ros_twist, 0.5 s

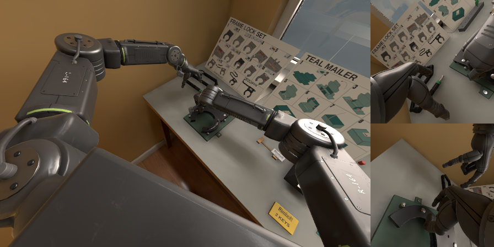R 541 142 833, 6 -7 -100, 75 66 0, 10, tips 14 23 91, 15 55 91, 5 37 63, -8 34 56, -18 33 50. L 633 221 892, 0 0 -100, -76 65 0, 81, tips 13 11 103, 20 -89 104, 6 -90 105, -9 -33 55, -18 -33 50. Base. Camera 118 30 1368, 49 22 -84, 40 -91 0

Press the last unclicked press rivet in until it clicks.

right_twist: {linear: {x: -0.009, y: 0.014, z: -0.037}, angular: {x: 0.02, y: 0.01, z: 0.02}}
right_gripper: {position: 0.010}
right_thumb: {thumb_x: 0.000, thumb_y: 0.000, thumb_z: 0.000}
right_index: {index_x: 0.000, index_y: 0.000, index_z: 0.000}
right_middle: {middle_x: 0.000, middle_y: 0.000, middle_z: 0.000}
right_ring: {ring_x: 0.000, ring_y: 0.000, ring_z: 0.000}
right_little: {little_x: 0.000, little_y: 0.000, little_z: 0.000}
left_twist: {linear: {x: 0.000, y: 0.000, z: 0.000}, angular: {x: 0.00, y: 0.00, z: 0.00}}
left_gripper: {position: 0.081}
left_thumb: {thumb_x: 0.000, thumb_y: 0.000, thumb_z: 0.000}
left_index: {index_x: 0.000, index_y: 0.000, index_z: 0.000}
left_middle: {middle_x: 0.000, middle_y: 0.000, middle_z: 0.000}
left_ring: {ring_x: 0.000, ring_y: 0.000, ring_z: 0.000}
left_little: {little_x: 0.000, little_y: 0.000, little_z: 0.000}
cmd_vel: {linear: {x: 0.000, y: 0.000}, angular: {z: 0.000}}
